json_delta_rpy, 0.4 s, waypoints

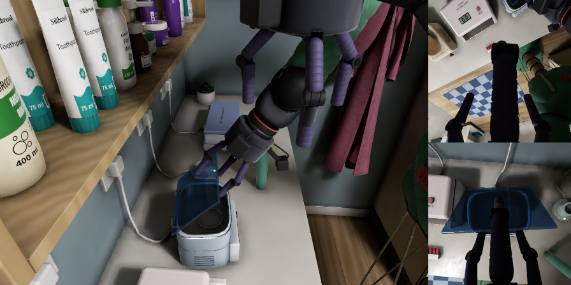R 645 24 193, 58 7 -81, 51 -81 29, 62. L 533 206 441, 0 0 -100, 0 -100 0, 102. Camera 588 487 587, 10 -83 -55, -99 -11 -2

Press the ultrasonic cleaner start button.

{"right": {"position": {"x": -32.7, "y": -4.7, "z": -75.2}, "rotation": {"roll": 0.1, "pitch": 0.8, "yaw": 0.0}}, "left": {"position": {"x": 0.1, "y": 0.1, "z": 0.0}, "rotation": {"roll": 0.1, "pitch": -0.1, "yaw": 0.0}}}
